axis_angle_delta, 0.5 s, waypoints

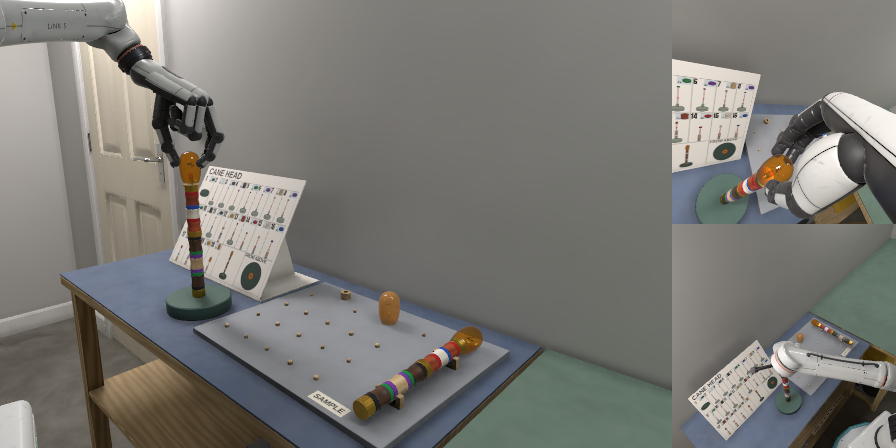R 512 284 332, 1 1 -100, 87 -50 0, 33, tips 22 39 176, 34 93 178, 9 93 179, -14 61 79, -31 59 72. Base. Camera 220 -689 429, 54 80 -24, 83 -56 0

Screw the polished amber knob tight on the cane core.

position: 0.0 0.1 0.0; rotation: -0.04 0.03 -1.00 25.6; gripper: 1.8; thumb: 0.1 1.0 -0.2; index: -0.1 -0.6 -0.2; middle: 0.0 -0.7 -0.3; ring: 0.0 0.0 -0.1; little: 0.1 0.0 0.1
base: 0.0 0.0 0.0
